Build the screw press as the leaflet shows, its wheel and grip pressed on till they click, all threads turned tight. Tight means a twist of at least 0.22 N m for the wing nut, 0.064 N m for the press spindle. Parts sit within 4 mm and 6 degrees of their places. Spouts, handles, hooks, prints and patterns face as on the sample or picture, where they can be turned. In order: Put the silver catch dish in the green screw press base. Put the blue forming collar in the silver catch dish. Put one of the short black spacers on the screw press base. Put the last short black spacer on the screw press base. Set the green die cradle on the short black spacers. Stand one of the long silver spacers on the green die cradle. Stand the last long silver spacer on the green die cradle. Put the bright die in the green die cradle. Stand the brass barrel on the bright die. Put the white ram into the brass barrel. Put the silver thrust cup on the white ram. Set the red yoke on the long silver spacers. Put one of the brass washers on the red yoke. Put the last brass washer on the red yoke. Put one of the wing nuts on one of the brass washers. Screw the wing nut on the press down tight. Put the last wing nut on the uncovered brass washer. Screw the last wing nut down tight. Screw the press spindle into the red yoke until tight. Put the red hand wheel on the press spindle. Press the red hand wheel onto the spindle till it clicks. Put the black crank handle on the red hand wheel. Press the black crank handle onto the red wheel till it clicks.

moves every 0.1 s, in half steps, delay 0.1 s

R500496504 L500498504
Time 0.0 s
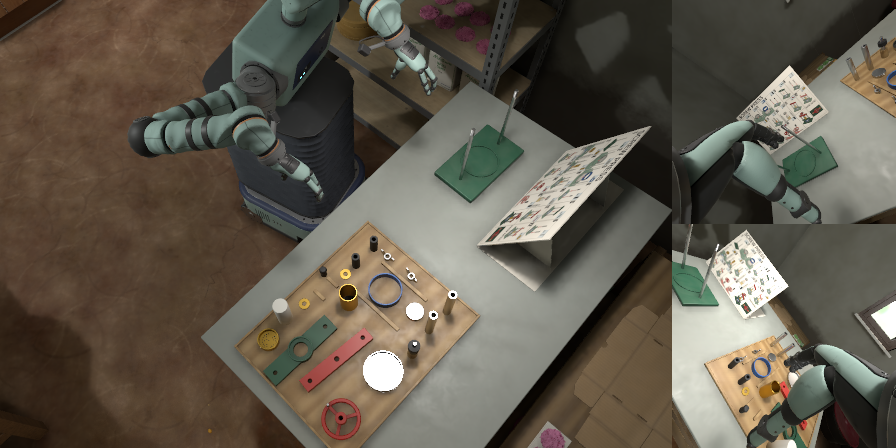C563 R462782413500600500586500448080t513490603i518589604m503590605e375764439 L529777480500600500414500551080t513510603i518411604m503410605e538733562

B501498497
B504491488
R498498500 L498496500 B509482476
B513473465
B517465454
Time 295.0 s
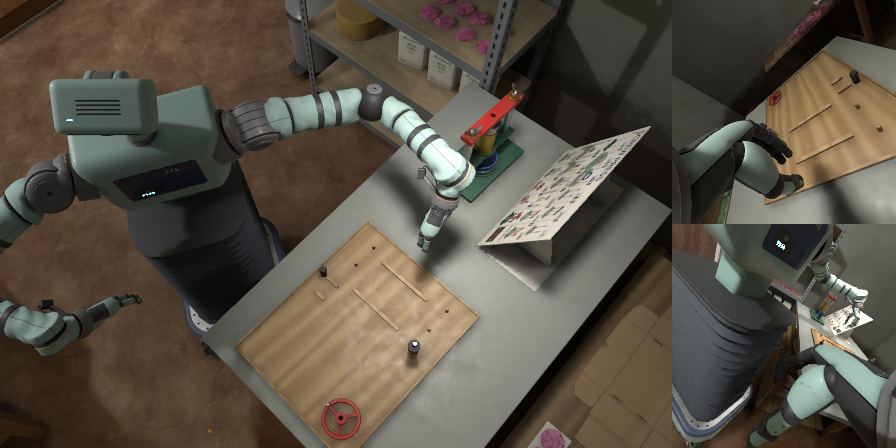C563 R347826356492596526586493551080t513490603i518589604m503590605e266781360 L536823397500600500544500590024t512479604i517442605m504442605e504784473

L492486475500498500500t501508500i500492500m500492500
L486482451500496500500t500512500i500488500m500488500
L482482428500494500500
L482482410498494500500
L479484400498494500500t500503500
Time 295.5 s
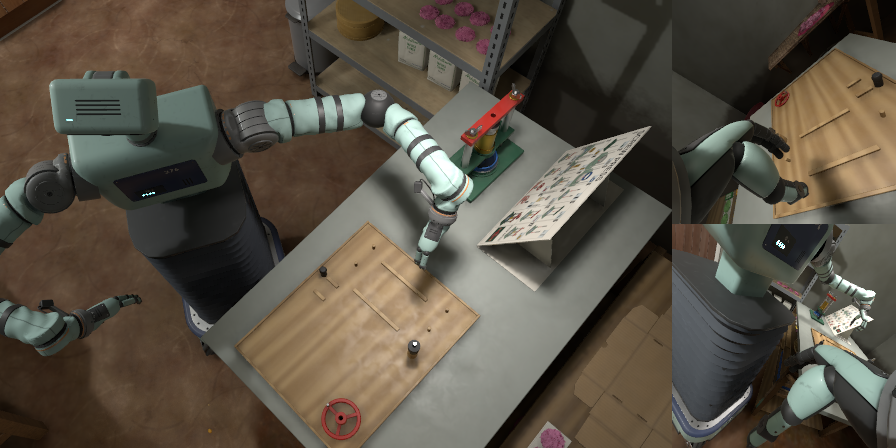C563 R347826356492596526586493551080t513490603i518589604m503590605e266781360 L533820381500600501540499592047t512490604i518431605m504431605e508781463

L479488396498492500500
L481492396498492500500
L481496396498492500500
L481500396498492500500
L481504398498492500500
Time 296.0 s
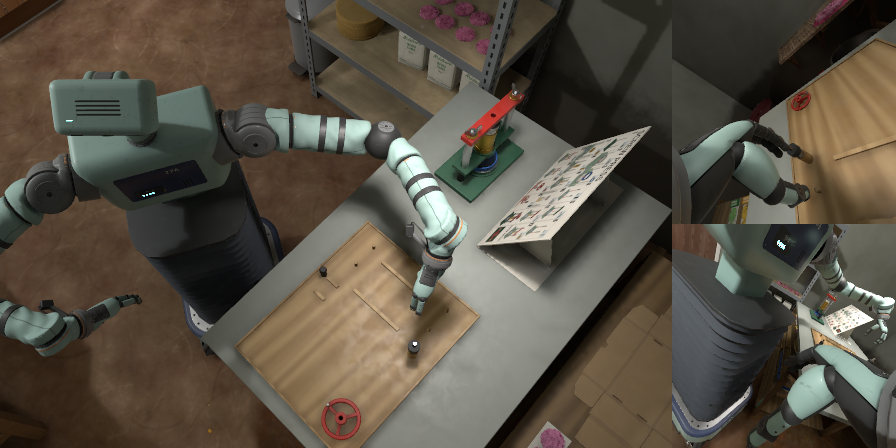C563 R347826356492596526586493551080t513490603i518589604m503590605e266781360 L528819352500600501534499594049t512492604i518430605m504430605e509784439

L482510404498492498500
L484524428498492498500
L488536453498494500500
L494534477498496500500
L499522494
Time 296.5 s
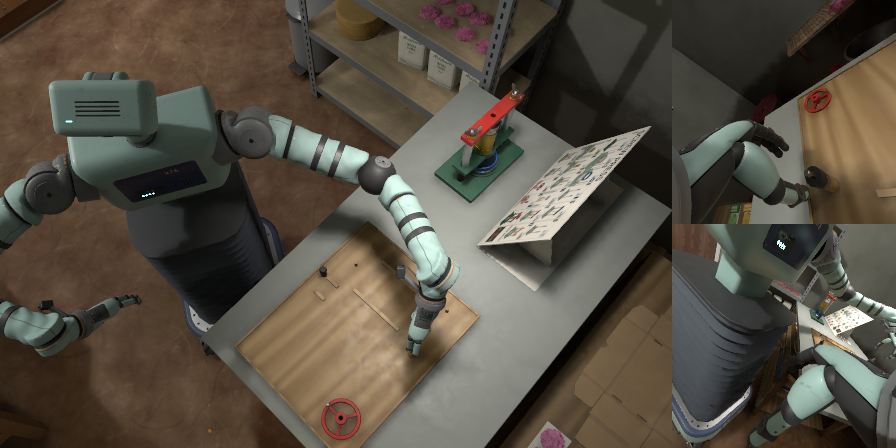C563 R347826355492596526586493551080t513490603i518589604m503590605e265781360 L525826334500600500528500596049t512492604i517430605m504430605e505789423

L500510502
L498502502
hold
hold
hold
hold
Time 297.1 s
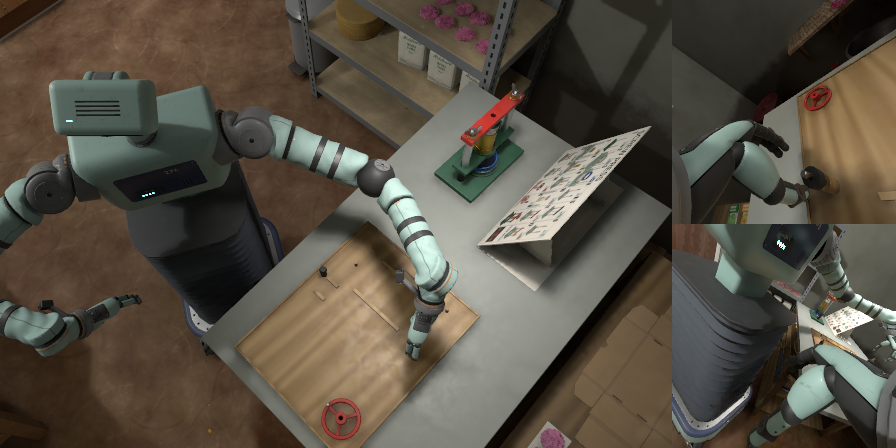C563 R347826355492596526586493551080t513490603i518589604m503590605e265781360 L525827334500600500528500596049t512492604i518430605m504430605e505790422

L500498504
hold
L500498502
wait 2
L500506502t500496500i500503500m500503500
L500516502i500502500m500501500
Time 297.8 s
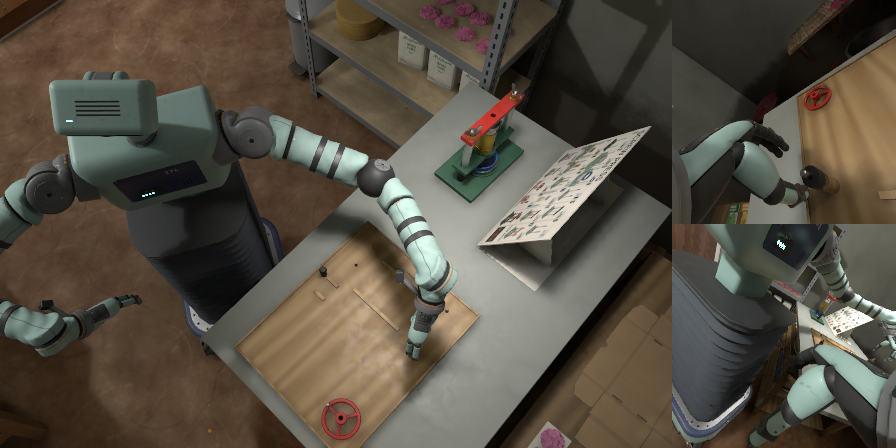C563 R347826355492596526586493551080t513490603i518589604m503590605e265781360 L525828334500600500528500596048t512492604i518430605m504430605e505790423

L500530504t501492500i500504500m500502500
L500540504t501500500i500501500
L500542502t500496500i500503500m500502500
L500538502t500501500i500501500m500502500
L498526502t500497500i500502500m500501500
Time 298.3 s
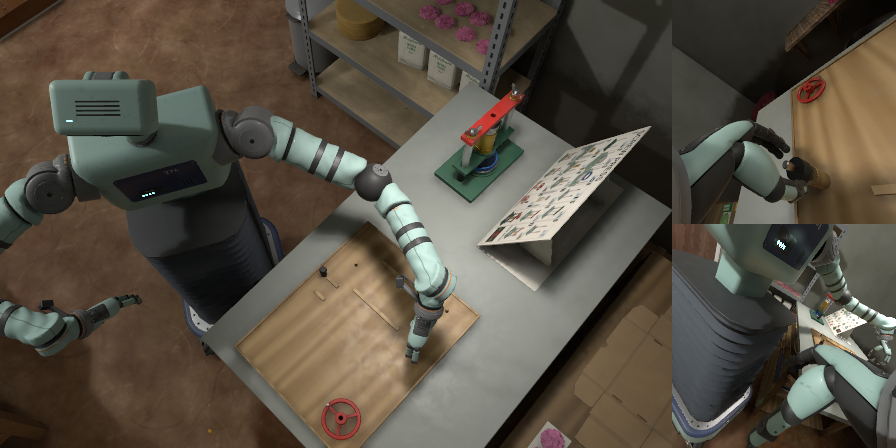C563 R347826355492596526586493551080t513490603i518589604m503590605e265781360 L526839335500600500528500596039t513486605i517435605m504433605e503796422

L498514502t500501500i501500500m500501500
L500504502
Li500499500
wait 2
Lt500495500i500505500m500505500
hold
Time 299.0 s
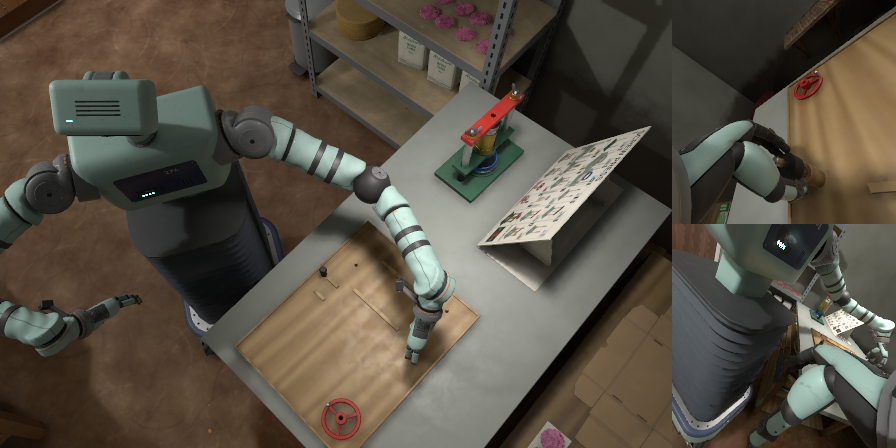C563 R347826355492596526586493551080t513490603i518589604m503590605e265781360 L526842335500600500528500596039t513486605i518435605m504435605e503797422

Li500505500m500505500
Lt500496500i500505500m500505500
Lt500496500i500505500m500505500
Lt500496500i500505500m500505500
Lt499500500i500501500m500505500
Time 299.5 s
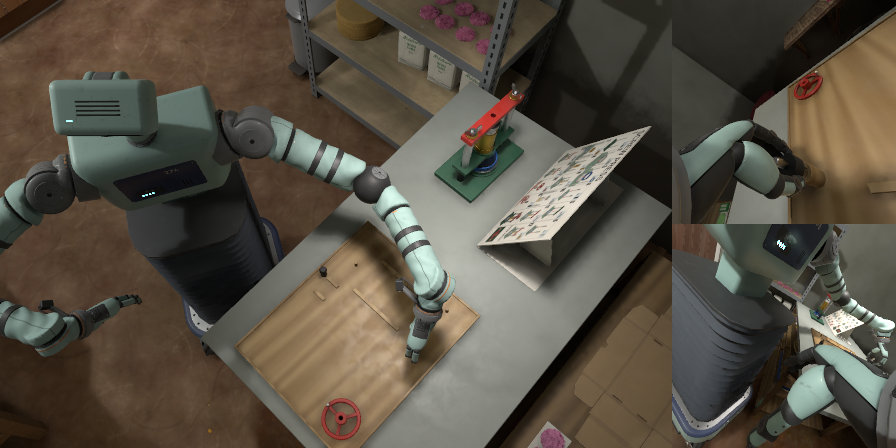C563 R347826355492596526586493551080t513490603i518589604m503590605e265781360 L526841335500600500528500596026t513481605i518442606m504442605e503797422

Lt500497499i500502499m500501499
Lt500492498i500505499m500502499
Lt501487497i500508498m500502498
L500492502t501487497m500504499
L498486502t501487497i499508498
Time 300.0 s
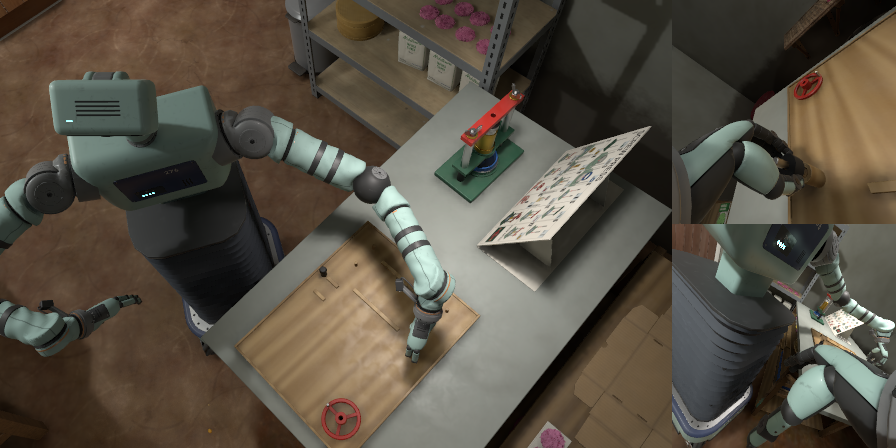C563 R347826355492596526586493551080t513490603i518589604m503590605e265781360 L526841335500600500528500596024t513480604i518443605m504443605e503797422

L498472502
L500452502
L505436514500496500500
L515428533500494500500
L527436559500490500500
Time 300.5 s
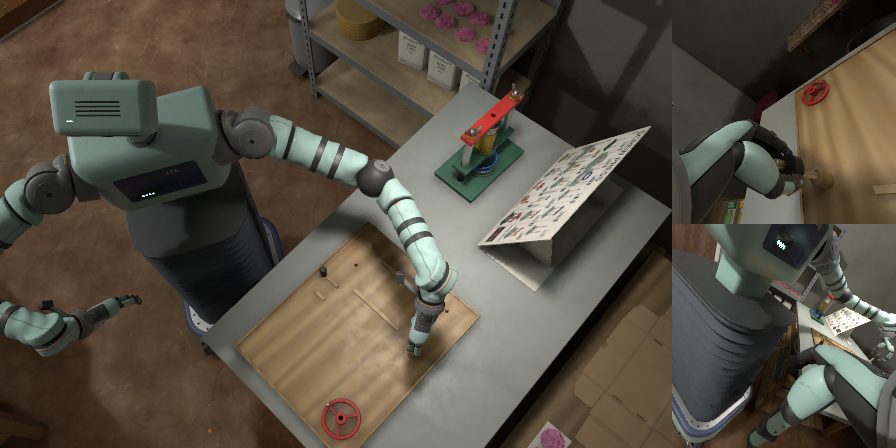C563 R347826355492596526586493551080t513490603i518589604m503590605e265781360 L526830336500600500526500597024t513479604i517443605m503443605e505793424

L539454582500486500500
R500496502 L548470597500482500500
L549476601500480502500
L548474598502480502500
L548472597502480500500
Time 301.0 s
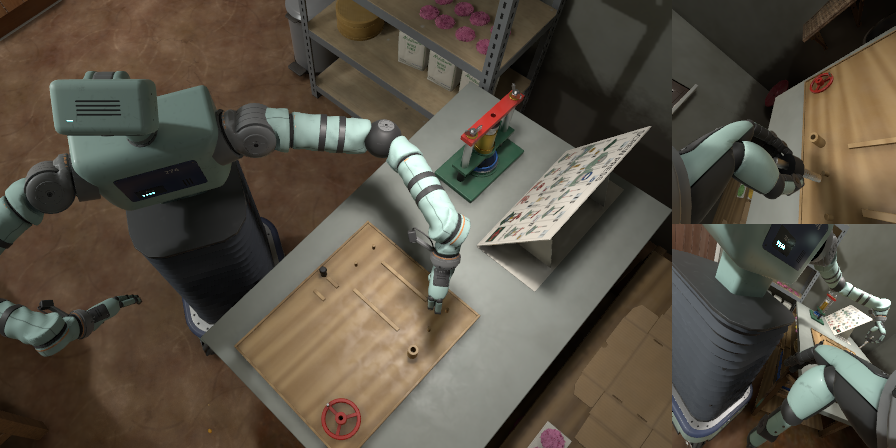C563 R347826356492596526586493551080t513490603i518589604m503590605e265781360 L540820362500600500509500600024t513479604i517443605m503443605e510781450

L548468595500480500500
L548466595500480500500
L548464595502478500500e489478557
L548460595502476500500e490484551
L550458593500476500500
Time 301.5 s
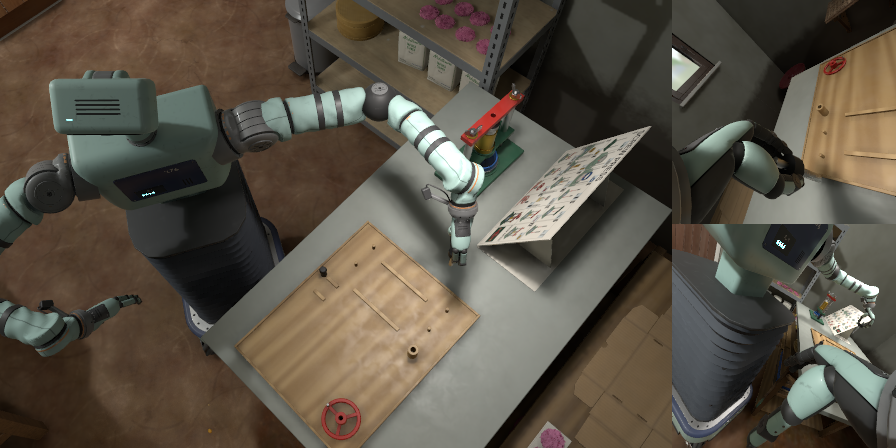C563 R347826355493596526586493551080t513490603i518589604m503590605e266781360 L552811385500600500491500600024t513479604i517443605m503443605e508773465

L550458591502476500500
L548454593502476500500
L546454594502474500500
L544454596500472500500
L542456596500472498500
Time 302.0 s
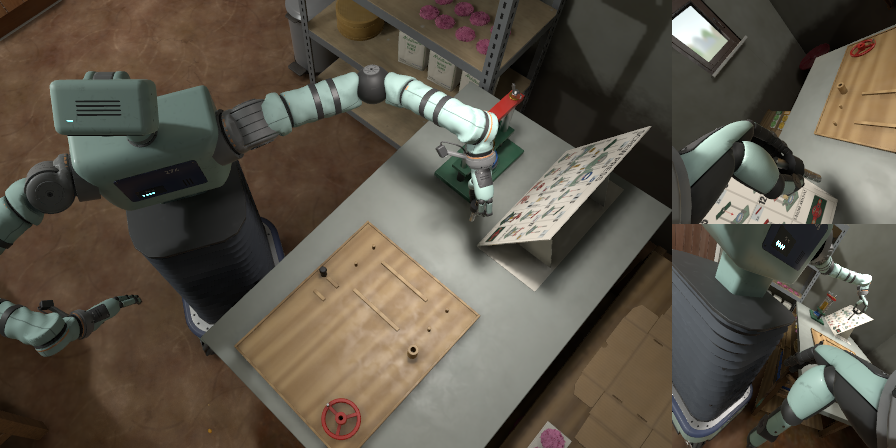C563 R347826355492596526586493551080t513490603i518589604m503590605e266781360 L565800410500600500468500595024t513479604i517443605m503443605e505771476

L540456598502472498500
L536458599502470500500
L531458603502470500500
L525458605502470500500
L521460606502468500500
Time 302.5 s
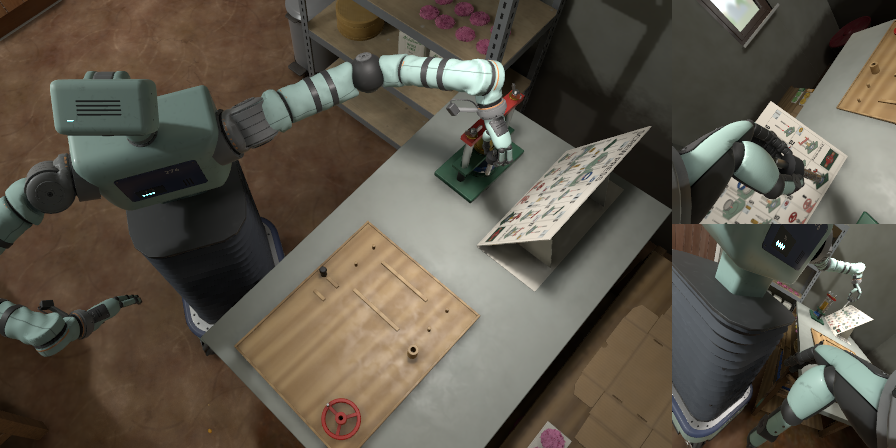C563 R347826355492596526586493551080t513490603i518589604m503590605e266781360 L576787439500600500442500581024t513479604i517443605m503443605e501768484

L519462608500466500500
L515466608500466500500
L513472606502468500500
L512482597502470500500e484482521
L509498583502474500500e488494517
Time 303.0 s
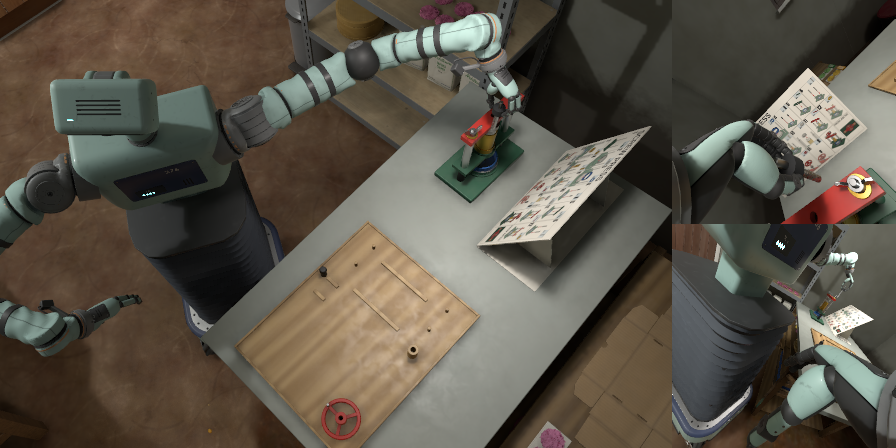C563 R347826355492596526586493551080t513490603i518589604m503590605e266781360 L580779464500600499422500563024t513479604i517443605m503443605e498764489

L505508561502480498500e495514512
L503514534500486498500e497522508
L501512514500492500500e498514504
L497504506e502506500
hold
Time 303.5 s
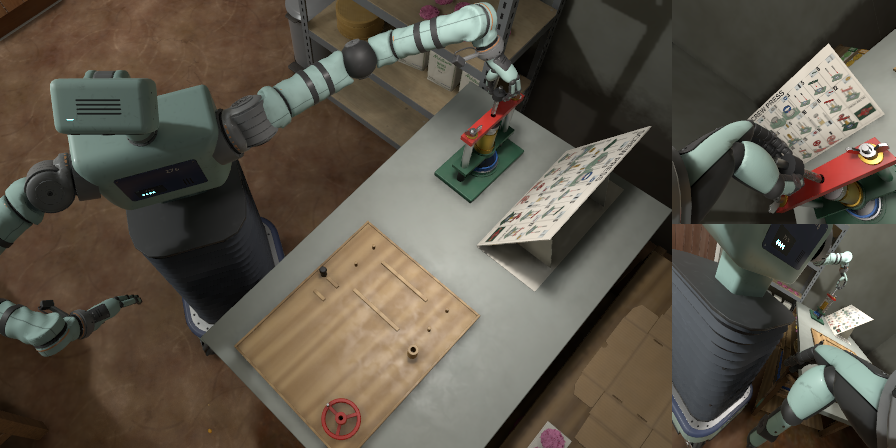C563 R347826355492596526586493551080t513490603i518589604m503590605e266781360 L582783474500600500414500552024t513479604i517443605m503443605e496766492

hold
hold
Lt500488497m500505498
hold
hold
hold
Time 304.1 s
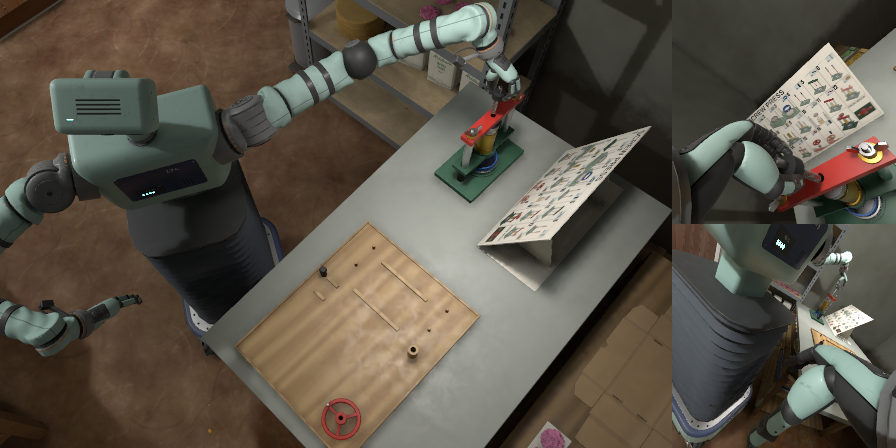C563 R347826355492596526586493551080t513490603i518589604m503590605e266781360 L582782475500600500414500551023t513479604i517443605m503443605e496767492

L498500498
L500504496
L500504498
L498502502
L496502502
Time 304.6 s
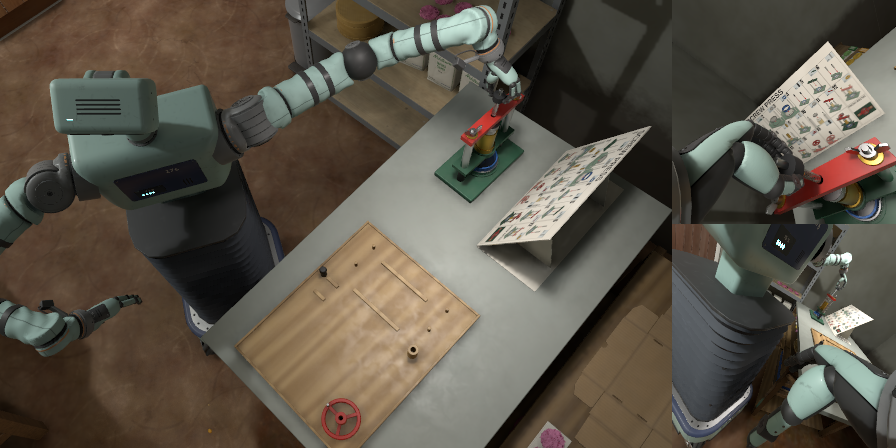C563 R347826355492596526586493551080t513490603i518589604m503590605e266781360 L582784474500600500414500551023t513479604i517443605m503443605e497767492

L496504502
L498506502
L498506502
L498502502
hold
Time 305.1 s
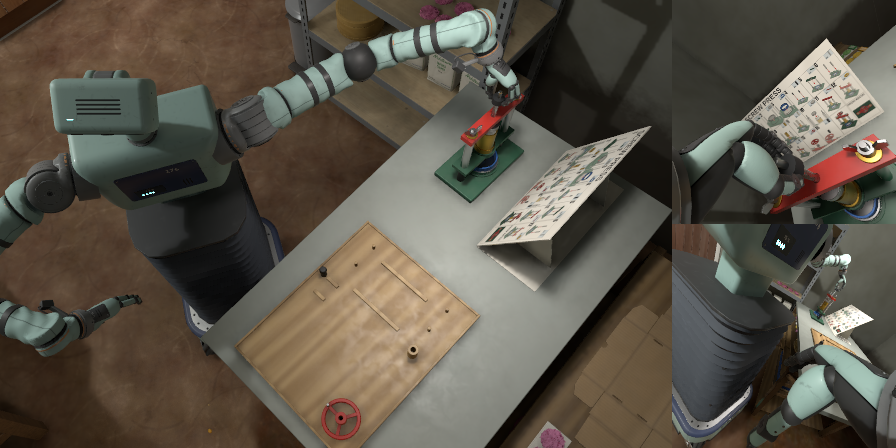C563 R347826355492596526586493551080t513490603i518589604m503590605e266781360 L582786474500600500414500551023t513479604i517443605m503443605e496769492

hold
L500498500t500494499i500504499m500502499
L504498498t500501500i500501500m500501500
L506498497i500499500m500499500
L508498497t500501500i500497500m500497500
L508498497i500496500m500496500
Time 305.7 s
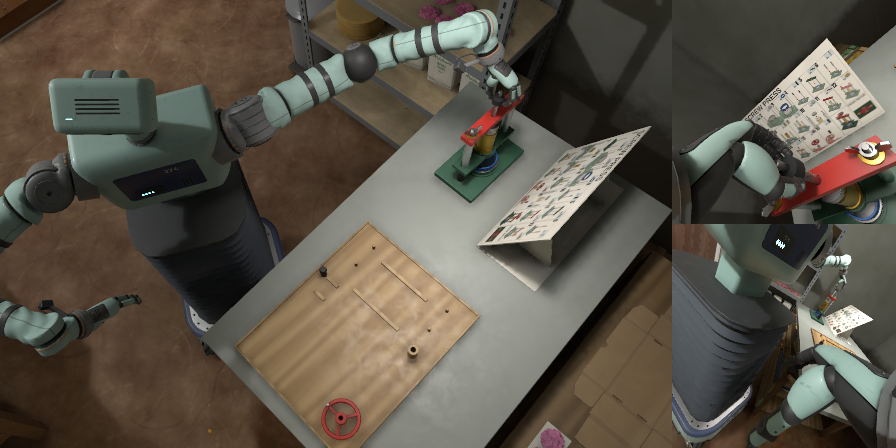C563 R347826355493596526586493551080t513490603i518589604m503590605e266781360 L584786473500600500414500552029t513485605i517443605m503443605e497768491

L510498495t500499499i500496500m500496500
L514500499500498500500t500503499i500491500m500491500
L518500506500494500500t500504499i500489500m500489500
L523498508500490500500t499502499
L530500507500488500500t499499500
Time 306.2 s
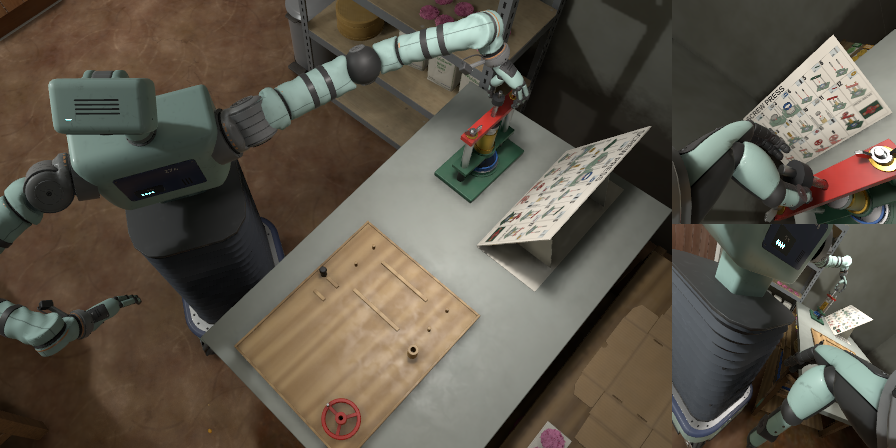C563 R347826355493596526586493551080t513490603i518589604m503590605e266781360 L587787473500600500413500549050t513495604i518432605m503432605e499766487

L528500502500488498500
L524498496500488498500t502495500
L521496488500488498500
L516496483500486498500t505494501
L504494480500486498500t508494501
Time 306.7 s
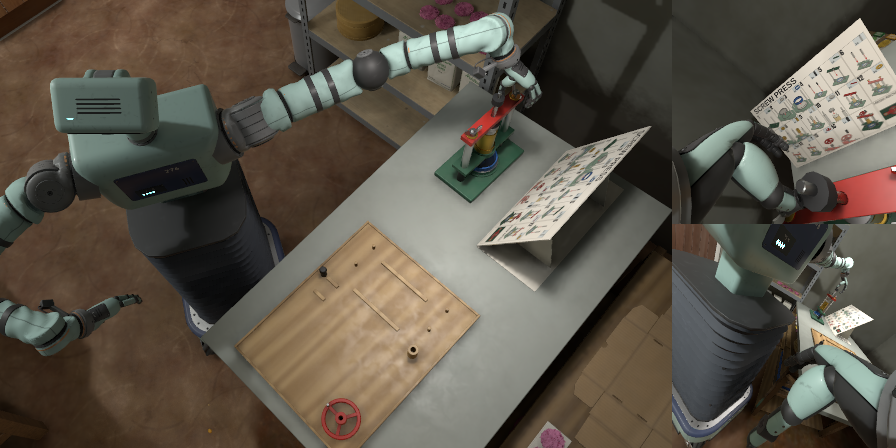C563 R347826356492596526586493551080t513490603i518589604m503590605e266781360 L594787473500600500407500538051t506493603i518429605m503429605e503762478

L496494478500486500500t510496501
L487496483500486500500t510501501
L481498490500486498500t507504501
L476498498498486498500t504506500
L475498508498488500500t501506500
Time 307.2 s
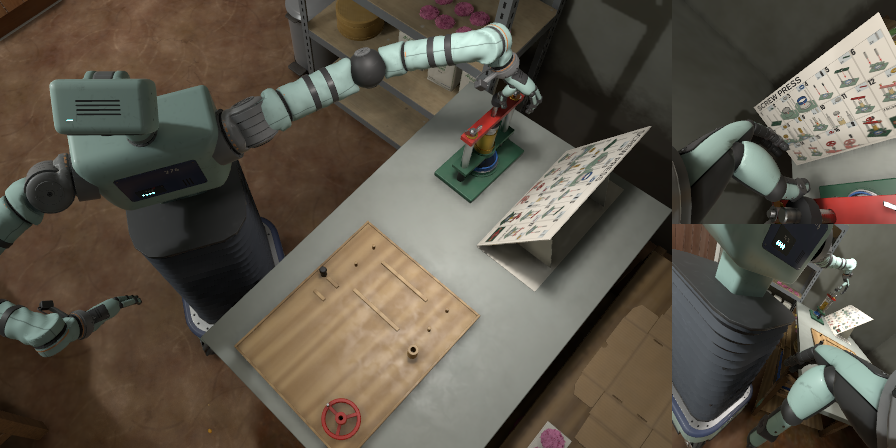C563 R347826355492596526586493551080t513490603i518589604m503590605e266781360 L592787468500600501404500527045t517487605i518429605m503429605e501764483

L477498516498488500500t499506500
L480498520500488500500t497505500
L488498525500488500500t495504500
L495498530500488500500t493503500
L503498530500488500500t492500500
